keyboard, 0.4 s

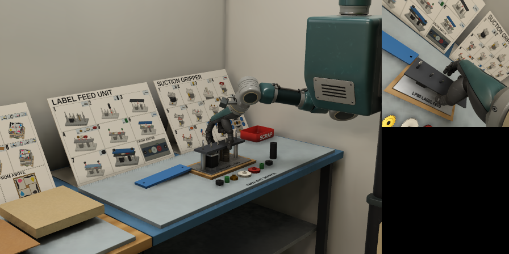R 99 501 1658, 0 100 1, -72 -1 70, 67, tips 15 6 124, 23 88 125, 6 89 125, -10 40 66, -22 39 59. Base. Camera 597, 0 26 97, 100 0 0

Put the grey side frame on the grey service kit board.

> f1 x6 thumb 0 4 0 index 1 -4 0 middle 0 -4 0 ring 0 0 1
